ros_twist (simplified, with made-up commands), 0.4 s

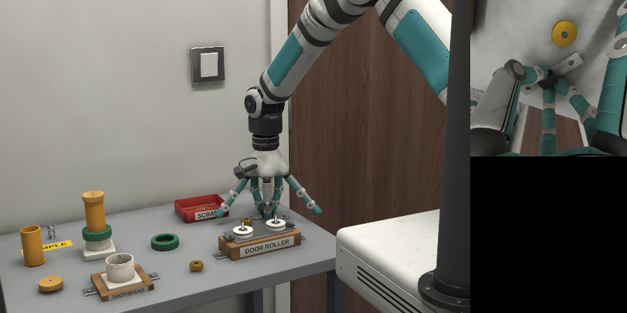R 624 117 17, 0 -1 -100, 92 -39 0, 14, tips 0 -15 146, 108 -35 134, 8 13 146, -8 13 146, -109 -36 133. Base. Camera -524 627 499, 90 -34 -27, -36 -93 -3

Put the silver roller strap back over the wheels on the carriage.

twist: {linear: {x: -0.020, y: 0.012, z: 0.060}, angular: {x: 0.00, y: 0.00, z: 0.07}}
gripper: {position: 0.000}
thumb: {thumb_x: 0.000, thumb_y: 0.000, thumb_z: 0.000}
index: {index_x: -0.020, index_y: 0.007, index_z: 0.014}
middle: {middle_x: 0.000, middle_y: 0.000, middle_z: 0.000}
ring: {ring_x: 0.000, ring_y: -0.002, ring_z: -0.002}
little: {little_x: 0.014, little_y: 0.004, little_z: 0.012}
cmd_vel: {linear: {x: 0.000, y: 0.000}, angular: {z: 0.000}}
